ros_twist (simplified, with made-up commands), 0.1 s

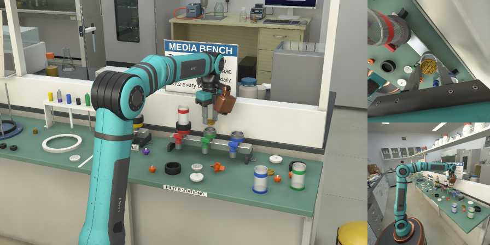R 750 -127 146, 0 0 -100, 85 -53 0, 40. Camera -781 -561 796, 87 31 -38, 33 -94 -1

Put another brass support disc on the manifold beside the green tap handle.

twist: {linear: {x: 0.001, y: 0.001, z: -0.075}, angular: {x: 0.00, y: 0.00, z: 0.00}}
gripper: {position: 0.035}
